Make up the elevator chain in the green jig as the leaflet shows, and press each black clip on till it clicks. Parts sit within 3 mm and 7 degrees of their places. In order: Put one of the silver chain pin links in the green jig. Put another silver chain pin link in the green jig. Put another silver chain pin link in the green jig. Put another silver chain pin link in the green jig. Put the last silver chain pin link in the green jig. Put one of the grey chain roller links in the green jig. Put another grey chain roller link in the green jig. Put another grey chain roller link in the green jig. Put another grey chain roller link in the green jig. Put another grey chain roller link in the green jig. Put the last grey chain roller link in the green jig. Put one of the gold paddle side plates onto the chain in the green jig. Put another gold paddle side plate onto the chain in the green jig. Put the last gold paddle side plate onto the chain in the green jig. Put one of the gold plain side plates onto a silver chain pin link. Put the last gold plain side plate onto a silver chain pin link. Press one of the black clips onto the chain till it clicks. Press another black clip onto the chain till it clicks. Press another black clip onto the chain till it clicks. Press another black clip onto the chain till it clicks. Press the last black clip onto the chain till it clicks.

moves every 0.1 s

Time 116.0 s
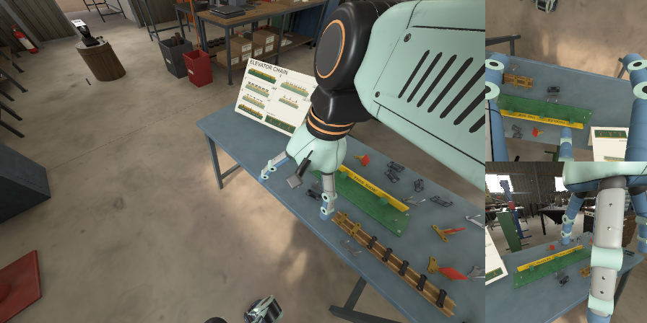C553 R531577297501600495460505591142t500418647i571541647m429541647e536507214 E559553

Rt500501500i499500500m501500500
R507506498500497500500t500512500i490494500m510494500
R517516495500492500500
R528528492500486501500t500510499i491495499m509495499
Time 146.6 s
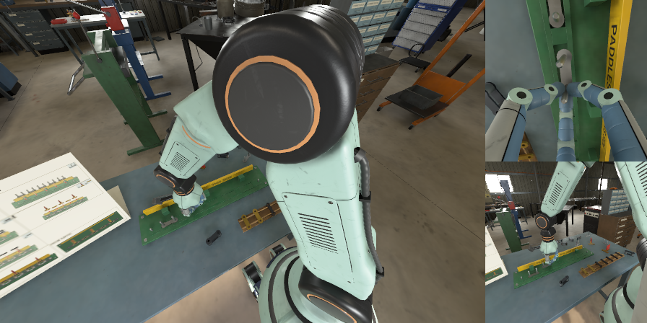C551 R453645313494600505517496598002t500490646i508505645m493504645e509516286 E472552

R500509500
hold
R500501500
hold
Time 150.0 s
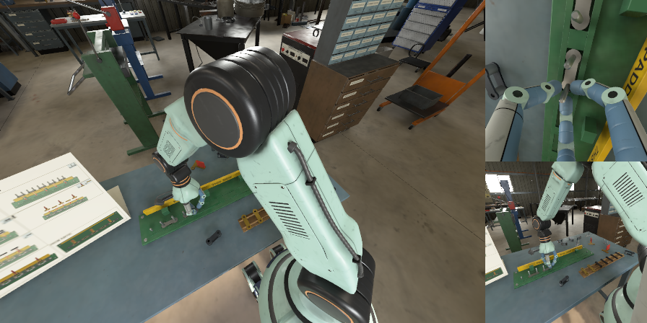C551 R453649314509598480491521597014t500485647i513507646m487508646e499525295 E472552

R501474500
R502470502t500497500
R507476509500499500500
R513484518501497501500
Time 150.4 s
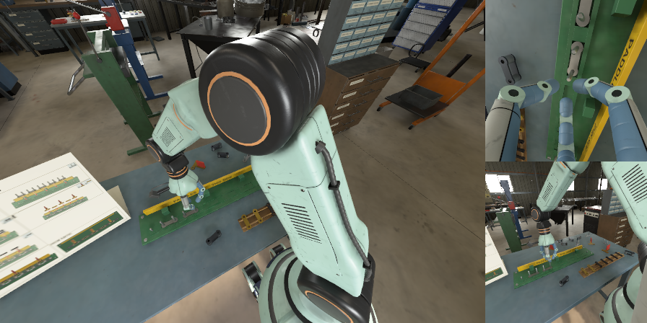C551 R454638315509598480490521597021t500481647i516509646m484509646e505520293 E472552

R521492530502496501500
R529496541502495502500
R532499545503494502500
R534502547504493502500
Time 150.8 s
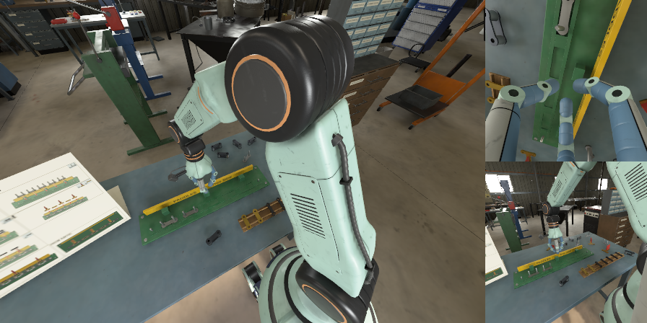C551 R466635332507598483482518597021t500481647i516509646m484509646e511519296 E472552

R534503546504493503500
R534503546504493503500
R534503547505492502500
R534503547505492502500
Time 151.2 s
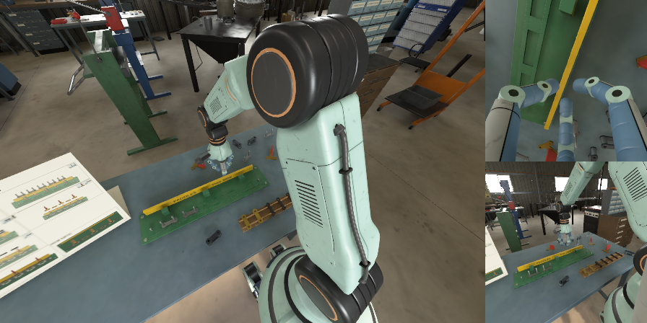C551 R481636352504599490470511595021t500481647i516509646m484509646e517520302 E472552

R533503546505493502500
R533504546505493501500
R534504547505493501500
R533505545504494501500
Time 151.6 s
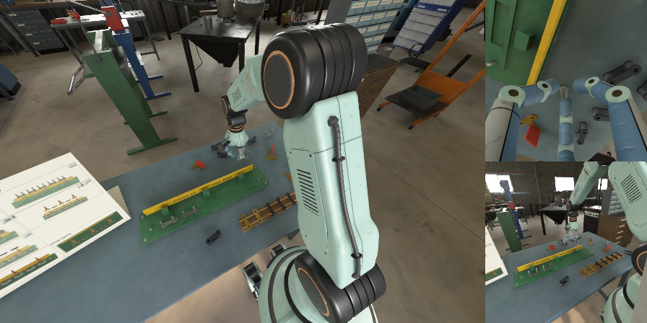C551 R496638373502600496460504592021t500481647i516509646m484509646e522524311 E472552

R529508541503495501500
R523510533503496501500
R515511520
R507509509502498500500
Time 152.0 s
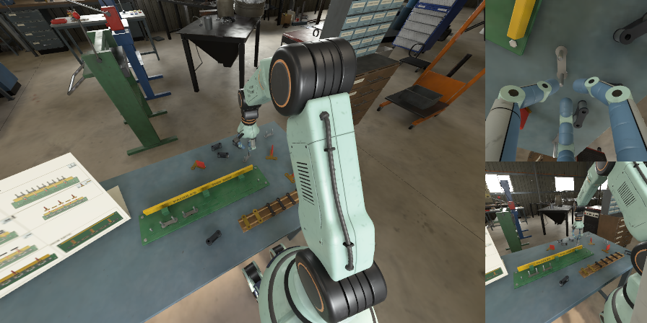C551 R506642387500600499455501589021t500481647i516509646m484509646e525529319 E472552

R502505503
hold
hold
hold
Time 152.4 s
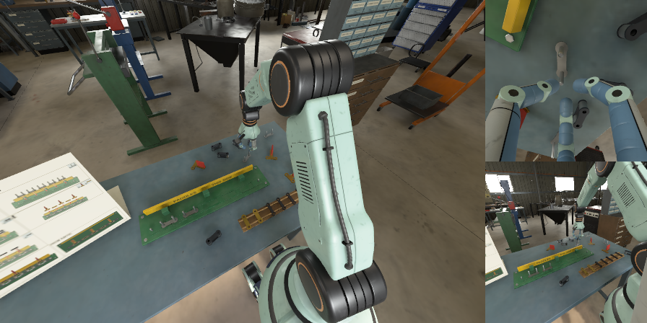C551 R507643388500600500454500589021t500481647i516509646m484509646e525530319 E472552

R502506497500501500500
R504512495
R503517496
R501520498
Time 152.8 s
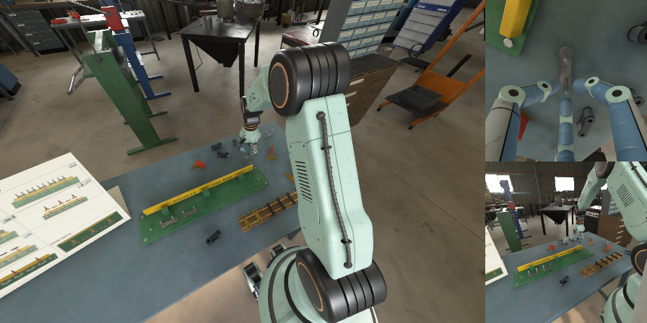C551 R508649387500600500454500589021t500481647i516509646m484509646e525531321 E472552

R500517499
R500511500
R500505500
hold
